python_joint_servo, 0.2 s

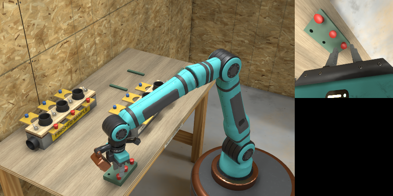R joints -58 14 92 0 74 -1, 447 621 71, 0 1 -100, -86 51 1, 38. Base. Camera -120 1549 1157, 35 -75 -56, -91 -42 -1
arm.servo_j([-1.013, 0.244, 1.606, 0.005, 1.285, -0.023])
arm.gripper.move(0.038)
base.move(0.000, 0.000, 0.000)

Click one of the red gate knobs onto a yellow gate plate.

arm.servo_j([-1.012, 0.247, 1.619, 0.005, 1.269, -0.024])
